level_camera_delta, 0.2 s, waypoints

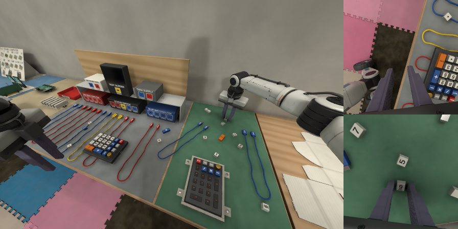R 336 458 532, 12 98 13, -73 0 69, 28. L -380 349 190, 0 100 0, -6 0 100, 29. Base. Head -8 39. Camera 475, 0 63 78, 100 0 0

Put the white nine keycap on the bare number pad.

R500502500 L500500500 B500500500
